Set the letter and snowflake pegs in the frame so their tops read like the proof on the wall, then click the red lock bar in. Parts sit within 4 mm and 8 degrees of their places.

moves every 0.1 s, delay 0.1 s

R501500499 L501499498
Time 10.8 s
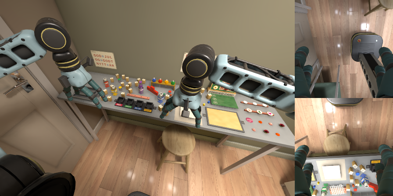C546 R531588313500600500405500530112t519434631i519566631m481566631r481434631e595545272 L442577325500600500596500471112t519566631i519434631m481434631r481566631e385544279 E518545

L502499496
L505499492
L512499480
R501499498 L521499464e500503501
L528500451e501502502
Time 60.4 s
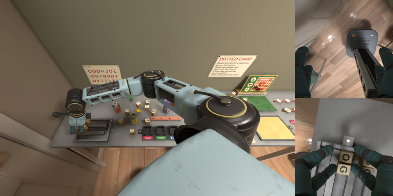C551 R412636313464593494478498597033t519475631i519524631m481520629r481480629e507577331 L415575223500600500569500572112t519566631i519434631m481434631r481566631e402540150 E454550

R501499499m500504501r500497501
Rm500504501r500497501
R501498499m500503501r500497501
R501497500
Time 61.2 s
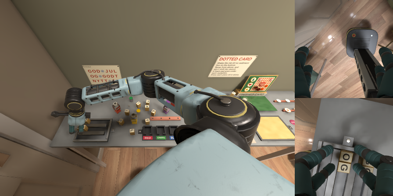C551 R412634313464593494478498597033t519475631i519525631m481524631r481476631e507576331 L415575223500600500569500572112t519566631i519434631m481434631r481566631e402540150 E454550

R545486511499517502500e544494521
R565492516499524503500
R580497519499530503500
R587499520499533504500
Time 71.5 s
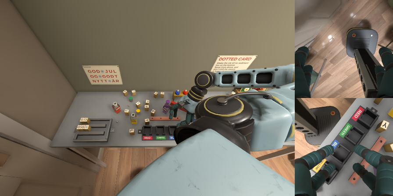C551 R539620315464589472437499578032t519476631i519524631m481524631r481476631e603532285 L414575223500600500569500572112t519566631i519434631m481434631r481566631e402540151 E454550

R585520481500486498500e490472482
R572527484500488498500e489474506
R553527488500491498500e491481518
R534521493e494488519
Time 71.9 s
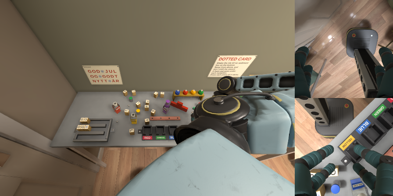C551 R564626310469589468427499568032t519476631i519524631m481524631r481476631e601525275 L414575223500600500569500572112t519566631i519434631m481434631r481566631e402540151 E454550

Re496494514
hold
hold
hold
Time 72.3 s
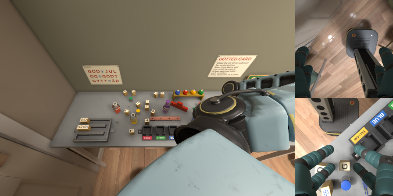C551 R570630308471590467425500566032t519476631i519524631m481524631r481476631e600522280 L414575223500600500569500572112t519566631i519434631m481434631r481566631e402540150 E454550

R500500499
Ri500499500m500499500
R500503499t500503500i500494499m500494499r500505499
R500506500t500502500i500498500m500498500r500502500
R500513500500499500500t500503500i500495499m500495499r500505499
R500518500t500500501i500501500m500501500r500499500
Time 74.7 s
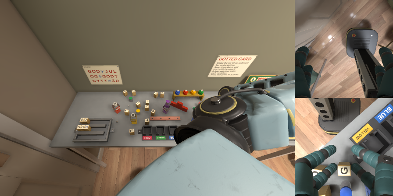C551 R570637308472590467424500565022t519481631i519519631m481520631r481481631e601525285 L414575223500600500569500572112t519566631i519434631m481434631r481566631e402540151 E454550

R499499499t500503499i500493498m500493498r500508497
R497494499500499500500t500504498i500492497m500491497r500510496
R492487500500497500500t500505499i500492498m500489497r500510497
R475472500500489500500m500490497
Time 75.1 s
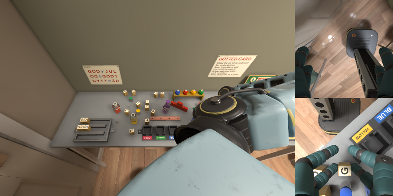C551 R570637308472590467424500565013t519485630i519513629m481519631r481483631e601525285 L414575223500600500569500572112t519566631i519434631m481434631r481566631e401540151 E454550

R456461500500480500500i500498500
R436462500501470500500t500496502i500507503m500498500r500500501
R424472499501464500500
R417484499501460500500m500497500r500501500
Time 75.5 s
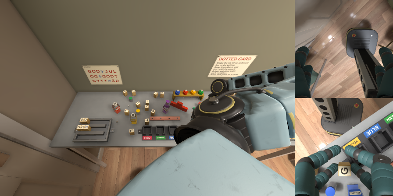C551 R559627309478590463414500551007t519487630i519510629m481519631r481483631e598521286 L414575223500600500569500572112t519566631i519434631m481434631r481566631e401540151 E454550

R415493500501459500500
R413498501501459501500m500496500r500503499
R412500501501459501500
R412500502501459502500r500504499
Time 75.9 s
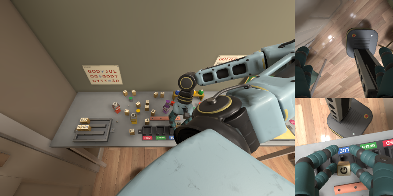C551 R534623308498590458400501509016t519484631i519516631m481518632r481481632e595531309 L414575223500600500569500572112t519566631i519434631m481434631r481566631e402540150 E454550

R411499502501460502500m500496499
R411499502502460502500m500495499r500505498e407591556
R411499501502460502500
R411499502502459502500m500495498r500505498
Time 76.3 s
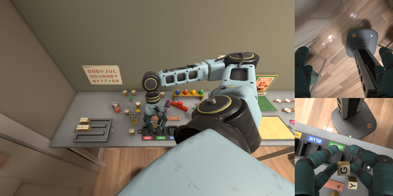C551 R507623309515591460406500465016t519484631i519516631m481518632r481481632e574562333 L414575223500600500569500572112t519566631i519434631m481434631r481566631e402540150 E454550

R412499502502459502500r500506498e385530515
R412499502502458502500e386500508
R412499502502458502500m500494498e389476500
R412499504502458502500e393465489
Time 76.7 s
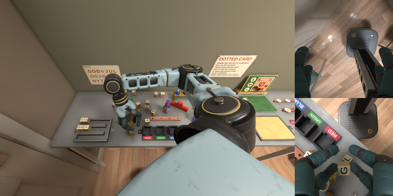C551 R480623310529591471431499428016t519484631i519516631m481518632r481482631e539575340 L415575223500600500569500572112t519566631i519434631m481434631r481566631e402540150 E454550

R412498506502459502500m500494498r500507498e400463476
R413499507502460503500e406472462
R417500507502461503500m500493498e413481450
R432508506502468503500r500508498e431493449
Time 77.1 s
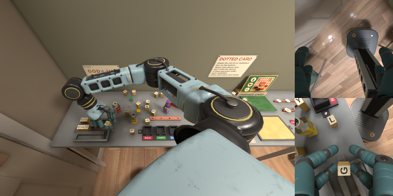C551 R452623312538591487469499405016t519484631i519516631m481518632r481482631e506565334 L415575223500600500569500572112t519566631i519434631m481434631r481566631e402540150 E454550

R450516504501476502500m500493497e449500453
R471521503501485502500
R487520502
R496514502r500508498
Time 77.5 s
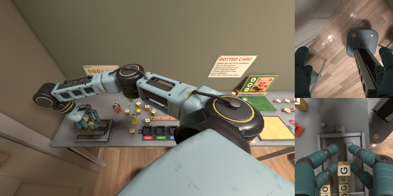C551 R434627313540592498498499400016t519484631i519516631m481518631r481482631e488564319 L415575223500600500569500572112t519566631i519434631m481434631r481566631e403540150 E454550

Rm500492498
Rr500509497
hold
Rm500491497
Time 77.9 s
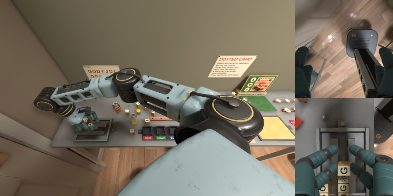C551 R432631314539592500501500400016t519484631i519516631m481518631r481482632e486566317 L415575223500600500569500572112t519566631i519434631m481434631r481566631e402540150 E454550

Rr500509497
hold
Rm500490497
R503499501r500510497
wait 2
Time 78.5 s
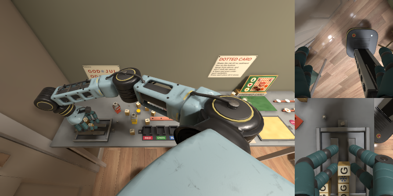C551 R432631314538592500501500400016t519484631i519516631m481518631r481482631e486566317 L415575223500600500569500572112t519566631i519434631m481434631r481566631e403540150 E454550

Rm500489497
Rr500510496
hold
hold
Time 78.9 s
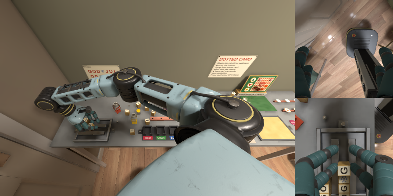C551 R432631314538592500501500400016t519484631i519516631m481518631r481482631e487566318 L415575223500600500569500572112t519566631i519434631m481434631r481566631e403540150 E454550

R502500500500500501500m500489496r500511496
R502501500500501502500
R502505500
R502509500500501502500m500488496
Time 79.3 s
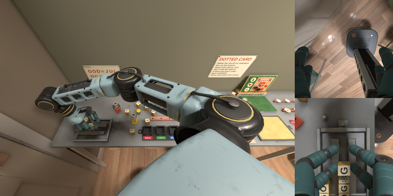C551 R433631314538593500501500400016t519484631i519516631m481518631r481482631e487566318 L415575223500600500569500572112t519566631i519434631m481434631r481566631e403540150 E454550

R502512500
R501513500r500512496
R499510500
R496507500
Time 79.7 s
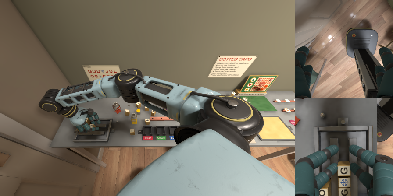C551 R432635314536593500500500400016t519484631i519516631m481518631r481482631e488567318 L415575223500600500569500572112t519566631i519434631m481434631r481566631e402540150 E454550

R496504500
R497501500
R499500500m500487495
Rr500513496
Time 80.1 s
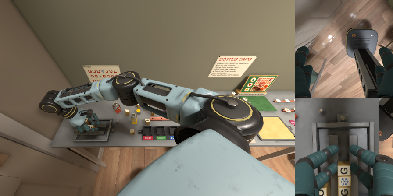C551 R431636314537593500500500400016t519484631i519516631m481517631r481482631e486568316 L415575223500600500569500572112t519566631i519434631m481434631r481566631e403540150 E454550

hold
hold
hold
Rt500492500i500508500m500495497r500506497
Rm500496497r500504497
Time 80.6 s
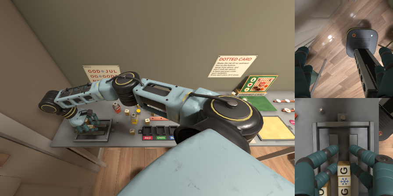C551 R431636314536593500500500400016t519484631i519516631m481517631r481482631e486568315 L415575223500600500569500572112t519566631i519434631m481434631r481566631e402540150 E454550

Rm500497497r500503497
Rm500498497r500502497
Rm500499498r500501498
Rm500500499r500501499
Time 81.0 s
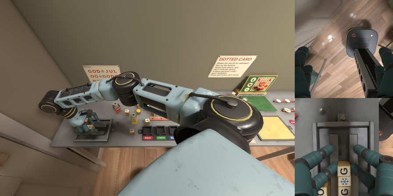C551 R431636314536593500500500400032t519476631i519524631m481518629r481481630e486568315 L415575223500600500569500572112t519566631i519434631m481434631r481566631e403540150 E454550

Rm500501500r500500499
R501499500m500502501r500499501
Rm500502501r500498501
R501498500m500503502r500497502
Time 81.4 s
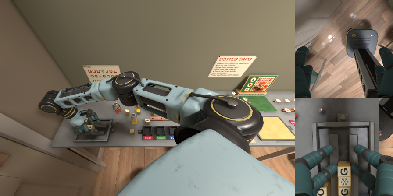C551 R431636314536593500500500400032t519476631i519524631m481520629r481481629e486568315 L415575223500600500569500572112t519566631i519434631m481434631r481566631e403540150 E454550

Rm500503502r500496502
Rm500503501r500497501
R502496500
R502493500
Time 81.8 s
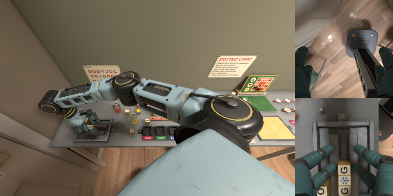C551 R431636314536593500500500400032t519476631i519524631m481523631r481477631e486568315 L415575223500600500569500572112t519566631i519434631m481434631r481566631e403540150 E454550

R502482500
R502466500
R508450502
R518440507e517471526
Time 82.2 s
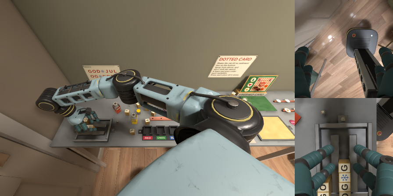C551 R431632314536593500500500400032t519476631i519524631m481524631r481476631e486566317 L415575223500600500569500572112t519566631i519434631m481434631r481566631e403540150 E454550

R536442515500501499500e531463537
R555451525e547458545 Le500499501
R570466531e560464546
R579481534499501498500
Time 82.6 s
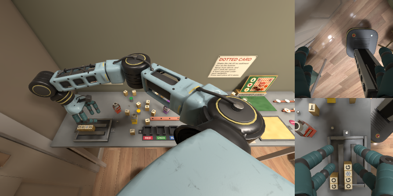C551 R439614318536593501500501400032t519476631i519524631m481524631r481476631e495556328 L415575223500600500569500572112t519566631i519434631m481434631r481566631e403540150 E454550

R582491535499501497500
R582497536499502497500
R582499536
R582500536e578499513
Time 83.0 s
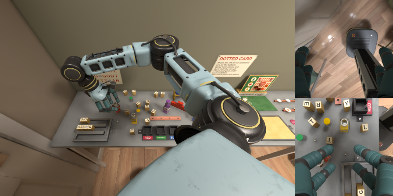C551 R463608329537593500499501400032t519476631i519524631m481524631r481476631e518549340 L415574223500600500569500572112t519566631i519434631m481434631r481566631e402540150 E454550

R582500536499501497500e577498505 Le499499500
R582500536e576498498
R582501533500501497500
R582500528
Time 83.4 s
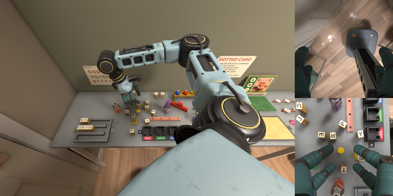C551 R487609341538593499498500400032t519476631i519524631m481524631r481476631e543549344 L415575223500600500569500572112t519566631i519434631m481434631r481566631e402540150 E454550

R584500518500501497500
R585500505
R586500492500502498500
R586500484500502498500
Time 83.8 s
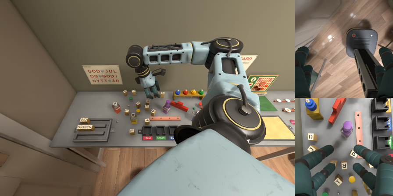C551 R513609348539592499497500400032t519476631i519524631m481524631r481476631e567551337 L415574223500600500569500572112t519566631i519434631m481434631r481566631e402540150 E454550

R586500480
R586500478500501497500
R586501478e558494425
R586503478499501497500e548477419
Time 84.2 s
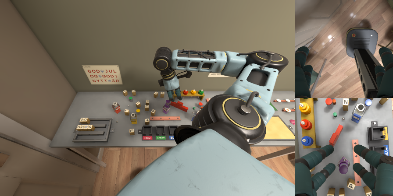C551 R540609344540592498495500400032t519476631i519524631m481524631r481476631e590554320 L414574223500600500569500572112t519566631i519434631m481434631r481566631e402540150 E454550

R587511478e537464417
R587524479500501497500
R586538479500501497500
R582550480e507479446
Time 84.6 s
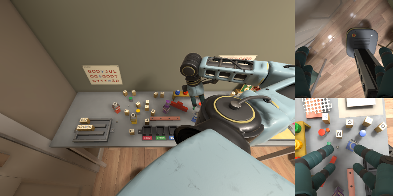C551 R566613338541591497494499400032t519476631i519524631m481524631r481476631e604546295 L414575223500600500569500572112t519566631i519434631m481434631r481566631e401540151 E454550

R570549482500501498500e503486463
R551539487e502494476
R531524491
R515512495
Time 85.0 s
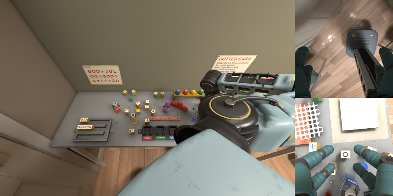C551 R589627333543590496493500400032t519476631i519524631m481524631r481476631e606541281 L414575223500600500569500572112t519566631i519434631m481434631r481566631e401540151 E454550

hold
hold
hold
hold
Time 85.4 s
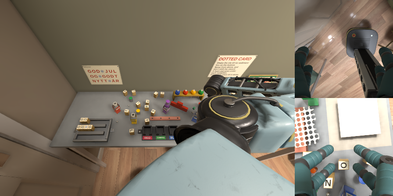C551 R593630331543590497493500400032t519476631i519524631m481524631r481476631e606540280 L414575223500600500569500572112t519566631i519434631m481434631r481566631e401540151 E454550

hold
R499500499
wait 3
R500503500
R500506500
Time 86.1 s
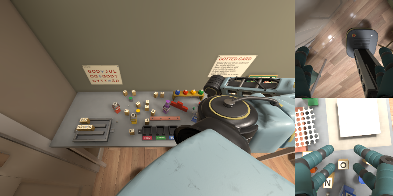C551 R593630331543590497493500400032t519476631i519524631m481524631r481476631e606540280 L414575223500600500569500572112t519566631i519434631m481434631r481566631e401540151 E454550

R500513500
R499518500
R499518500
R499514500
